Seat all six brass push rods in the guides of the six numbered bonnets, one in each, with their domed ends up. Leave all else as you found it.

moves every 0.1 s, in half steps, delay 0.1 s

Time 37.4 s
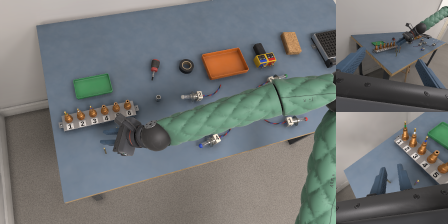C566 R477725320425565513517499599024e632636328 L415691234545507589589506455110e420759087

R511512479
hold
hold
hold
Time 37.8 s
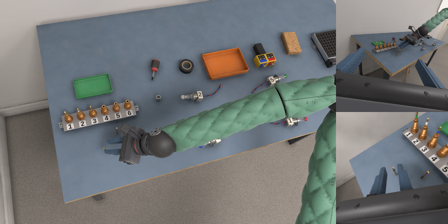C566 R480728315425565509512499599024e634638328 L415691235545507589589505455110e420759087

R492516499500500500496
R480534502
R479540503
R483528502
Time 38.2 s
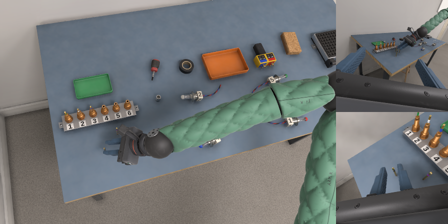C566 R477732315425565509511499599023e631641330 L415691234545507589589506455110e420759087

R490518501
R494512500
hold
hold
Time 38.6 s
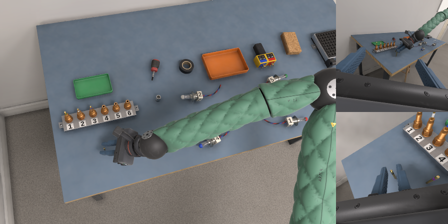C566 R475738316425565509512499599020e628646333 L415691234545507589589506455110e420759087

hold
R502498499498500501480
hold
hold
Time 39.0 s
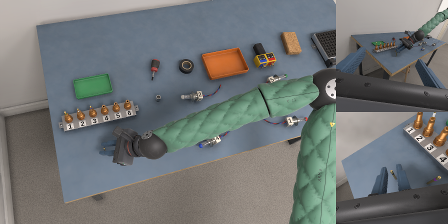C566 R474738316424565509512500599016e628646333 L415691234545507589589505455110e420759087

hold
hold
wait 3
R501476502500502500500
R501452510502506499500
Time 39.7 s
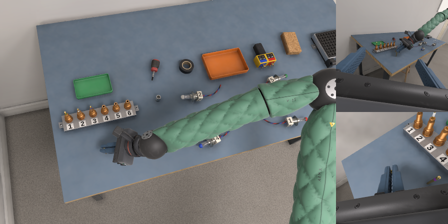C566 R474738316424565509512500599004e628647334 L415691234545507589589505455110e420759087

R498434528502516499500e489452478
R495428549500528500500e488458481
R494438566500534500500
R494452578500536500500
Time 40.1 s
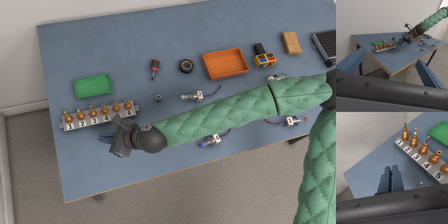C566 R474724324427565520526500597004e629638330 L415691234545507589589506455110e420759087

R495464585500536500500
R495472585501534502500
R494480588503534500500
R495490585503530500500
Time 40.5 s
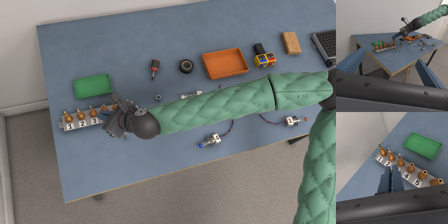C566 R472718342434565537549500587004e627636328 L415691235545507589589505455110e420759087

R494500569500522500500
R497508548500516500500
R500514527
R501514513
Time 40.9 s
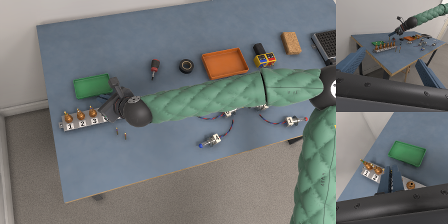C566 R471719355441565547562500579004e623636329 L415691234545507589589505455110e420759087

R501508504
hold
hold
hold
R502500496
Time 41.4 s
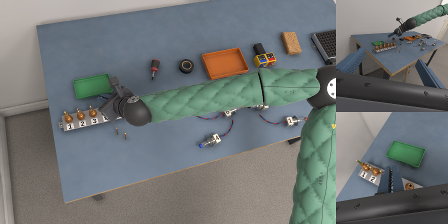C566 R471721356441565547562500578004e622638330 L415691234545507589589506455110e420759087

R500504497
R502506499
R502506499
R502506499
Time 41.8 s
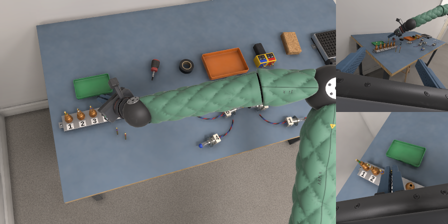C566 R471722356441565547562500578004e621638330 L415691234545507589589505455110e420759087

R502508499
hold
hold
hold
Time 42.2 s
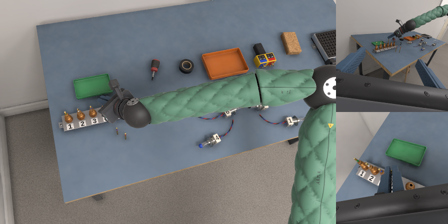C566 R470724356441565547562500578004e621639331 L415691235545507589589505455110e420759087

hold
R502510499
R502526499
R502534499
R503536497e475518508
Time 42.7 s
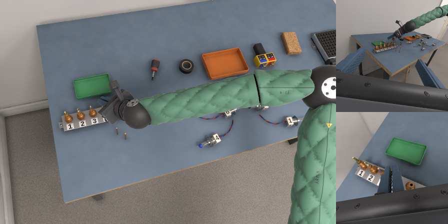C566 R470727356441565547562499579004e620641332 L415691234545507589589506455110e420759087

R502526499e477514507
R502518499e480514507
R503508497e483508505
Re484504503
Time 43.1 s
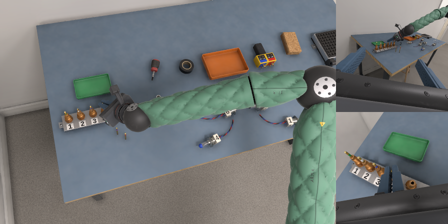C566 R470733356441565547562500579004e619644333 L415691234545507589589505455110e420759087

hold
hold
R502496499500500500500
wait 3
R502496499500500500520
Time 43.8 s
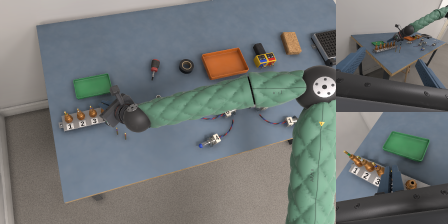C566 R470734356440565547562500579004e619644333 L415691234545507589589505455110e420759087

hold
hold
hold
hold
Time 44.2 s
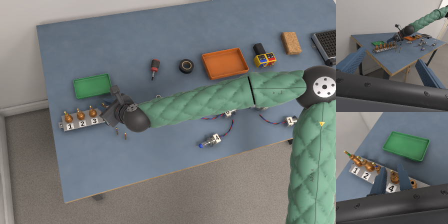C566 R470734356440565547562500579024e619644333 L415691234545507589589505455110e420759087

R509478492
R520454483500498500500
R538446461500486500500
R556454440500474500500
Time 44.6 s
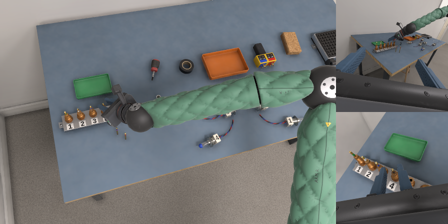C566 R473728354440565546561499580024e622642332 L415691235545507589589505455110e420759087

R565470432500466500500
R567488431499460498500e580504488
R562506432499462498500e567506489
R562514432500464500500e562510488
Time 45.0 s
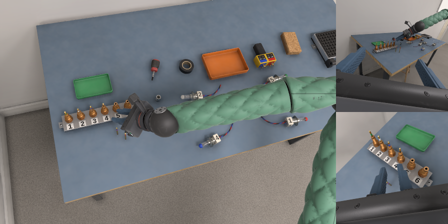C566 R486723340430565530538499592024e641642329 L415690234545507589589506455110e420759087

R553522442500472500500
R540522457499484498500
R521516476499492498500
hold
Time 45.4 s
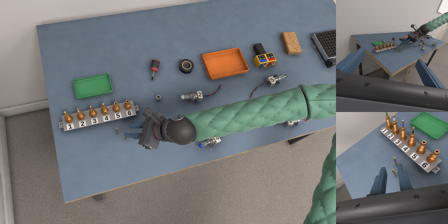C566 R496728329426565518523500597024e654646327 L415691234545507589589506455110e420759087

L500498497
hold
R502498496500500500496
R493512498
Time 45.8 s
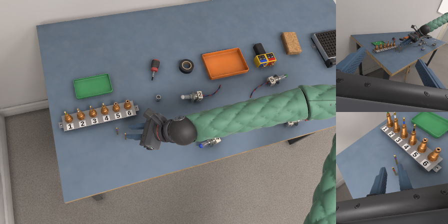C566 R496728329426565517522500598024e655647327 L415691235545507589589505455110e420759087

R481530503
R478536506
R481530503
R490520501
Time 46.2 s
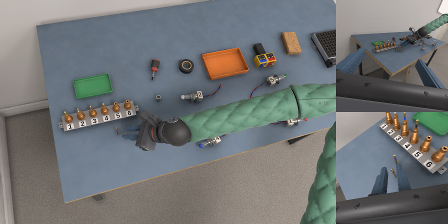C566 R493735330426566517522500598020e651649330 L415691235545507589589505455110e420759087

R494512500
R499506498
R499500498
hold
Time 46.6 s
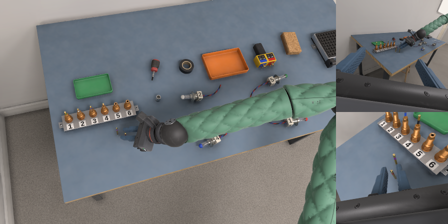C566 R491738330426565517522500598020e648652332 L415691234545507589589506455110e420759087

R500496497500500500480
hold
hold
hold
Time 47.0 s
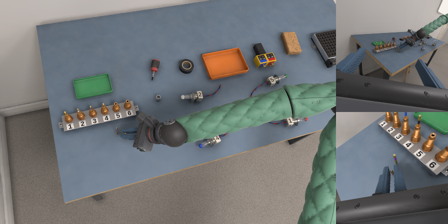C566 R491738330426565517522500598005e648652332 L415691234545507589589505455110e420759087

hold
hold
R501474502500504500500
R499450508500508500500e488468489
R493432525500518500500e480458486
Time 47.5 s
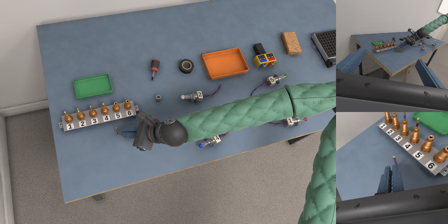C566 R491735331426565518524500597004e648651332 L415691235545507589589505455110e420759087

R485424543500528500500e471456488
R479432561502534499500e458460492
R476448572502536499500e446466497
R472464580501534502500e439474500
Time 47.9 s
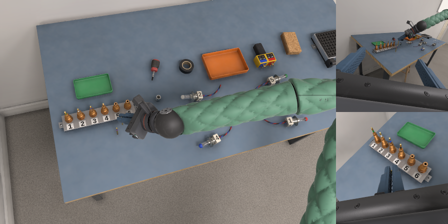C566 R487721341432566532543500590004e645643329 L415691234545507589589506455110e420759087

R472476580501530502500
R479492567500524500500
R486506547502516499500
R493512525503508500500
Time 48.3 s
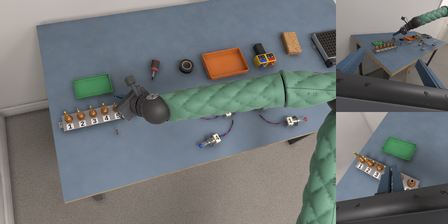C566 R482718357440566545560500580004e636638328 L415691235545507589589505455110e420759087

R498514510
R501508502
hold
R502498499
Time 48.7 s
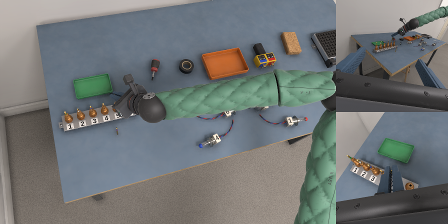C566 R481721359441565547562499579004e633640330 L415691234545507589589506455110e420759087

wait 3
R502500499
R502502499
R502504499
R502506499
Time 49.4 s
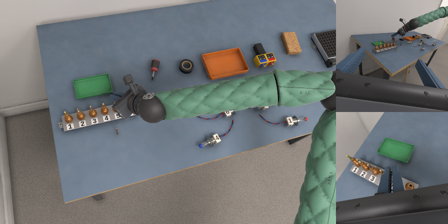C566 R481722359441565547562499579004e632640330 L415691234545507589589506455110e420759087

R502508499
R502508499
hold
hold
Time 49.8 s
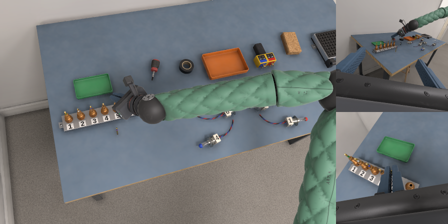C566 R481724360441565547562499579004e632641330 L415691234545507589589505455110e420759087

hold
hold
R502510499
R502526499
R502534499
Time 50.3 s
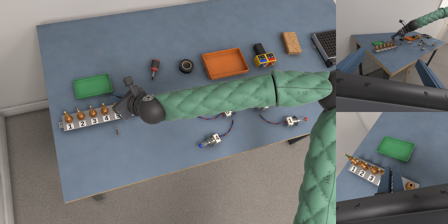C566 R481725359441565547562499579004e632642331 L415691234545507589589506455110e420759087

R502534499
R502528499
R502518499
R502506499500500500500
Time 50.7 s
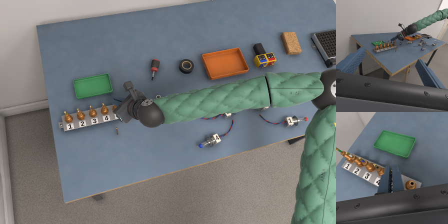C566 R481733360441565547562500579004e630646333 L415691234545507589589505455110e420759087

hold
hold
hold
R502498499500500500520
hold
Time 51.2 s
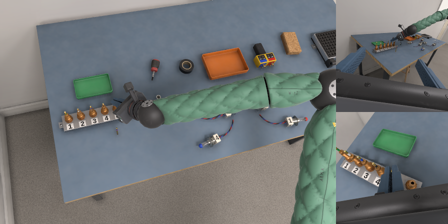C566 R481734360440565547562500579004e630647333 L415691234545507589589505455110e420759087

hold
hold
hold
hold
R505484493
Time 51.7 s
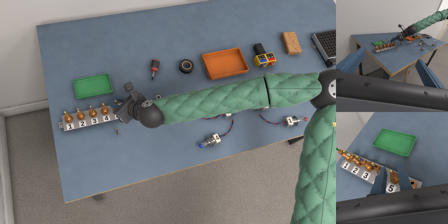C566 R481734360440565547562500579024e630647333 L415691235545507589589505455110e420759087

R508464488500498500500
R513448472500490500500
R517448453500478500500
R521462439500470500500
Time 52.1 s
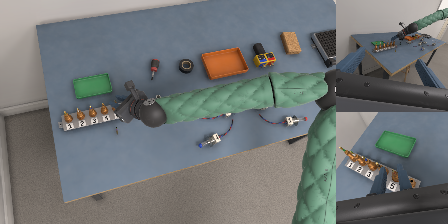C566 R482728357439565545559500581024e634644332 L415691235545507589589505455110e420759087

R518482436501466502500e528488489
R517498432501466502500e519492491
R516510430500466500500e514498495
R517516440500472500500e507502499
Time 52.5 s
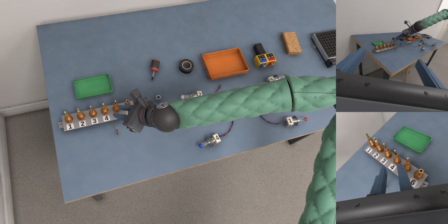C566 R486724343430564530539499592024e643642329 L415691234545507589589506455110e420759087

R513520454500482500500
R509518471500490500500
R504508486
hold
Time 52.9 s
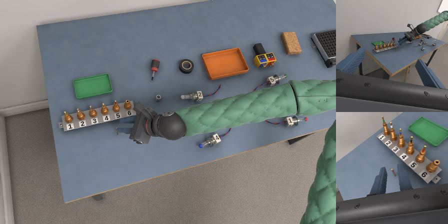C566 R489728334426564519525499597024e647644329 L415691234545507589589506455110e420759087

hold
hold
hold
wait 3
R487516501500500500496
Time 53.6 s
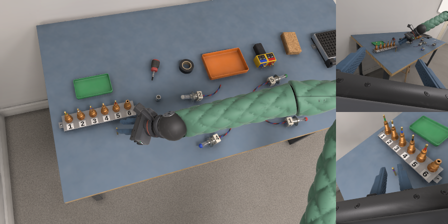C566 R489728333426564519524499597024e647644329 L415691235545507589589505455110e420759087

R477534504
R477538504
R484528503
R492520499
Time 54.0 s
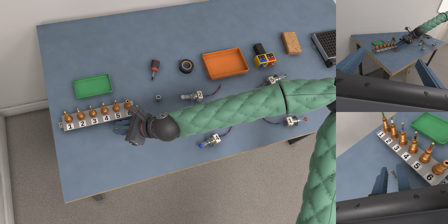C566 R484735334426565519524500597020e642648332 L415691235545507589589505455110e420759087

R496512498
R499504498
hold
hold
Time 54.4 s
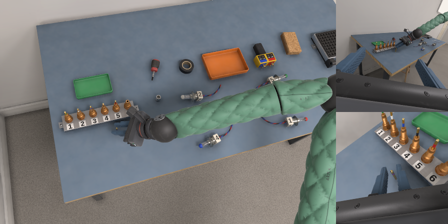C566 R483738335426565519524500597020e640650333 L415691234545507589589506455110e420759087

R500496500500500500480
hold
hold
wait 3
R503476500500504500500
